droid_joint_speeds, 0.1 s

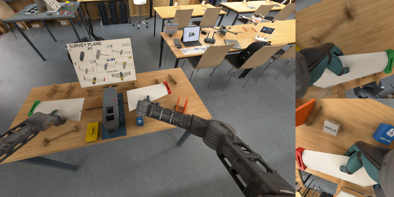R joints 55 23 -71 78 17 -76 -103, 693 -167 91, 92 -34 -20, -20 5 -98, 18, tips 16 29 124, 22 62 125, 4 63 125, -12 64 121. L joints 87 42 -121 63 71 -31 -129, 753 432 91, 95 17 -28, 27 4 96, 18, tips 15 -30 124, 21 -63 125, 3 -63 125, -12 -64 121. Torso joints 429. Base. Head -17 52. Camera 231 -22 726, 58 -18 -79, -29 -96 0

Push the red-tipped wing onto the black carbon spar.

[-0.01, -0.03, 0.03, 0.00, 0.01, 0.05, 0.04, 0.97, 0.000, 0.000, 0.000, 0.000, 0.000, 0.000, 0.000, 0.000, 0.000, 0.000, 0.000, 0.000, 0.00, 0.00, 0.00, 0.00, 0.00, 0.00, -0.01, 0.97, 0.000, 0.000, 0.000, 0.000, 0.000, 0.000, 0.000, 0.000, 0.000, 0.000, 0.000, 0.000, 0.000, 0.000, 0.000, 0.00, 0.00, 0.00]
